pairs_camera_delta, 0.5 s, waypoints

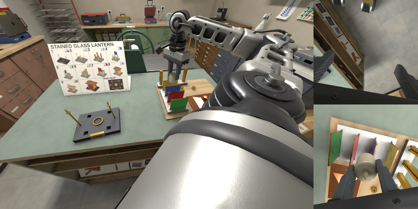R 83 -144 514, 1 69 73, -61 -57 55, 36. L -247 169 63, 0 68 73, -60 58 -55, 110. Base. Head -53 47. Camera 461, 0 -69 -73

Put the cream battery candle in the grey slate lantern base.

R: position x=-180 y=+39 z=-71 rotation rx=+0.0 ry=+2.1 rz=+2.5 grip=-10 | L: position x=+0 y=+0 z=+0 | base forward=+0 left=+0 turn_left=+0.0 | head pan=+0.1 tilt=+0.0
